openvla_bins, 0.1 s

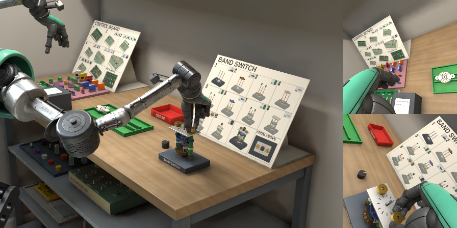R 59 40 1493, -1 94 34, 32 -32 89, 14, tips 17 33 124, 24 62 125, 6 63 125, -10 40 60, -21 40 54. L -424 -248 1824, -1 94 34, -39 31 -87, 96, tips 15 12 123, 21 -106 124, 4 -106 125, -13 -107 122, -28 -104 102. Base. Camera 1525, 1 -94 -34

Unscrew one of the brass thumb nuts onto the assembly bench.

128 128 128 127 164 142 43 128 128 128 128 128 128 128 128 128 128 128 128 128 128 128 128 128 128 128 128 128 255 128 128 128 128 128 128 128 128 128 128 128 128 128 128 128 128 128 128
